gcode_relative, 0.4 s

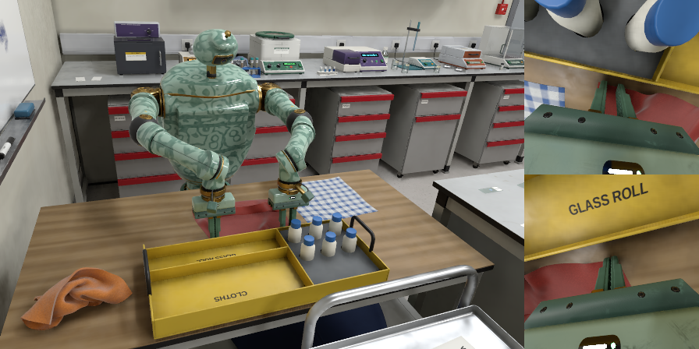R 701 -115 814, 9 1 -100, -1 -100 -1, 2. L 711 102 814, 8 -1 -100, 1 -100 1, 18. Base. Camera 1590 -311 1462, -84 31 -44, 32 94 5

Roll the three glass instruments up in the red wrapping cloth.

T1 G91 G1 X0.0 Y0.0 Z0.0 A0.0 B0.0 C0.0 S2.8
T2 G91 G1 X0.2 Y5.1 Z0.1 A0.0 B0.0 C0.0 S36.3
